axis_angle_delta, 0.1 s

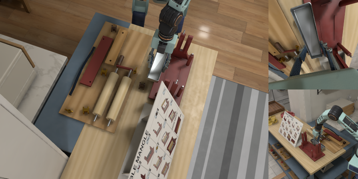R 571 -21 92, 21 -4 -98, 25 97 1, 55. Base. Camera 1169 -136 1108, -42 2 -91, -8 100 5

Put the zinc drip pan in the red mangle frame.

position: 1.6 4.2 -1.1; rotation: 0.13 0.99 0.00 0.5; gripper: 4.4
